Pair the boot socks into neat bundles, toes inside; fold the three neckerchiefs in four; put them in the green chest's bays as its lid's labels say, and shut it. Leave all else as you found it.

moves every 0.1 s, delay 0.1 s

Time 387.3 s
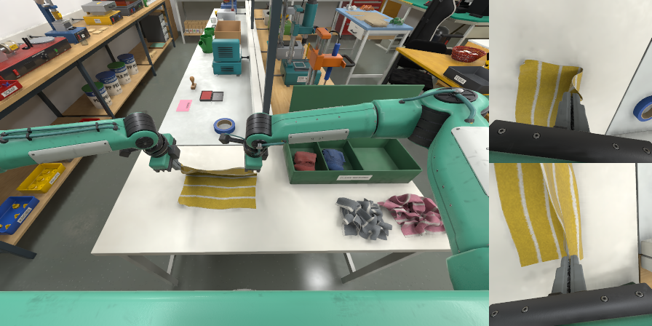C549 R502632356489596526499474597002e597556327 L439631356511596526499474597001e356559294 E500549

R501507483505500499500 L500508483505500501500
R501508483505500499500 L500508483505499501500e497502495
R501510483504500499500e496504502 L501510483505499501500
R501511484504500499500e494503503 L501511484505500501500
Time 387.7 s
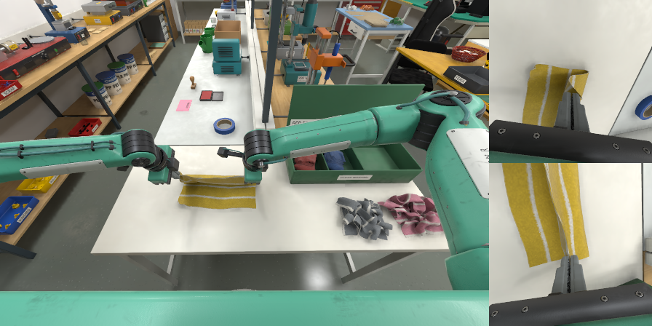C549 R502635349490594532499468595002e597557327 L439635349509594533499467594001e354559290 E500549

R501511485505501499500 L501511485505500501500
R500512486505501499500 L501511486504499501500
R501511487505500499500 L501510488504499501500
R501512488504500499500 L501511488504500501500
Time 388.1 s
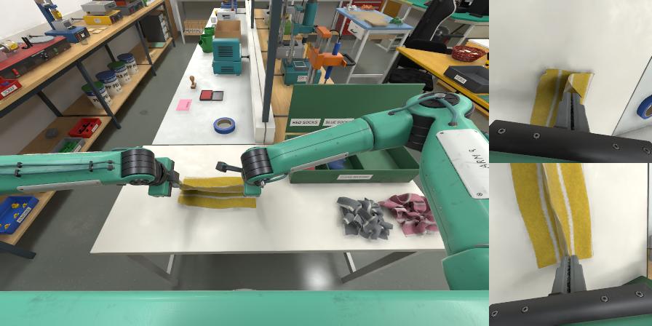C549 R502640343492592539499461592002e595559328 L439639343507592539499461592001e352562288 E500549

R501512488503500499500 L501512488504500501500
R501512489503501499500 L501513489504500501500
R501512490503501500500 L501512490504499501500
R501510492503500500500 L501509492503499501500
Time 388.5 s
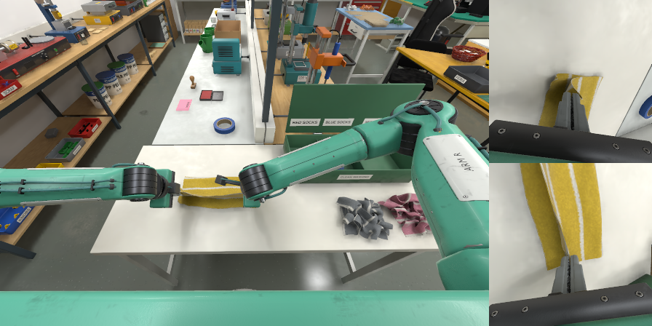C549 R502645339494590543499457590002e592564329 L439645338506590544500456590001e352566287 E500549

R501506494503500499500 L501505495503500501500
R501502497 L501502497
R501500499501500500500
hold
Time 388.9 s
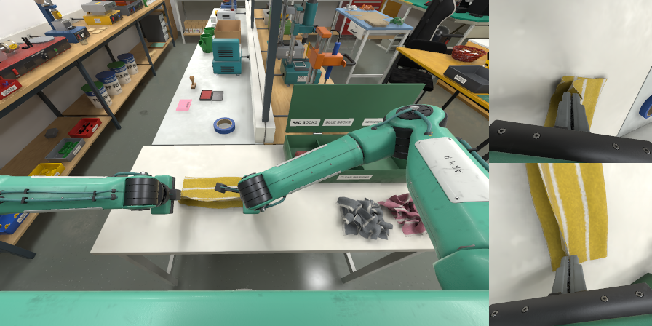C549 R502648337494588546499454589002e591567329 L439648337505588547500453588001e352569286 E500549

R501499499
hold
hold
R501496501497500500500 L501496502497500500500
R501493504494500500500 L501493505494500500500
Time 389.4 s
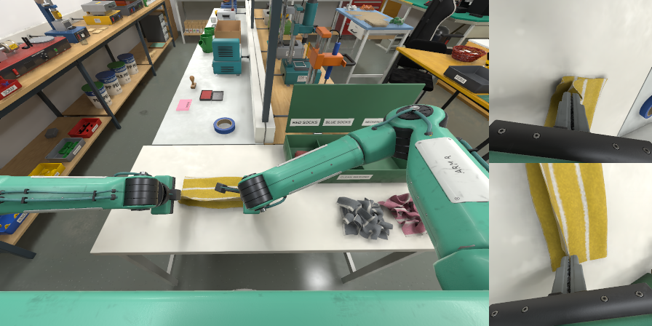C549 R502648337494589546499454589002e591567329 L439648337505588546500454589001e352569286 E500549

R501487510493500501500 L501487509493500500500
R501483513493500501500 L501483513493500500500
R501479517493500501500 L501479517492500499500
R501478519492500500500 L501478519492500499500e507484511
